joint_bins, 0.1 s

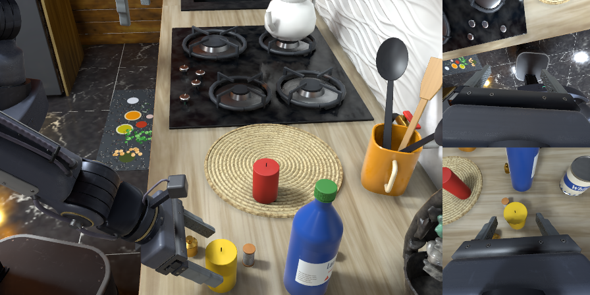R joints 8 48 4 92 -7 -2 -27, 659 -180 76, 66 24 -71, 35 -94 0, 84. L joints -11 5 -7 101 -20 76 9, 391 263 283, 0 0 -100, 0 -100 0, 110. Torso joints 538. Camera 761 -578 628, -16 76 -63, 98 21 0

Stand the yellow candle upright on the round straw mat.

126 136 126 119 129 129 129 103 128 128 128 128 128 128 128 255 128
